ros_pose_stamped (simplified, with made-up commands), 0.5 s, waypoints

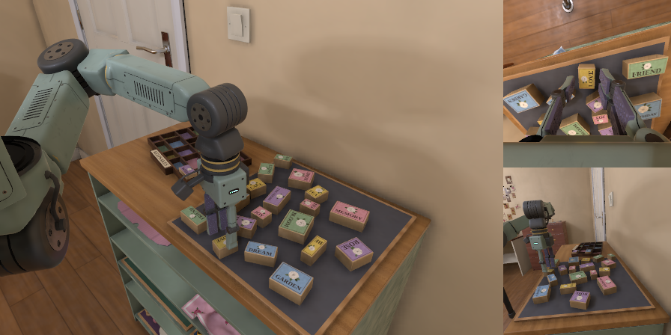R 482 -154 58, 0 0 -100, 47 88 0, 41. Base. Camera 107 -429 494, 73 42 -53, 50 -87 0
pose: {position: {x: 0.4823, y: -0.1544, z: 0.0582}, orientation: {x: -0.242, y: -0.970, z: 0.000, w: 0.001}}
gripper: {position: 0.0412}
base: {forward: 0.0000, left: 0.0000, turn_left: 0.000}

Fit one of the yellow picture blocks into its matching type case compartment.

pose: {position: {x: 0.4823, y: -0.1544, z: 0.0448}, orientation: {x: -0.240, y: -0.971, z: 0.001, w: 0.001}}
gripper: {position: 0.0192}
base: {forward: -0.0001, left: 0.0000, turn_left: 0.000}
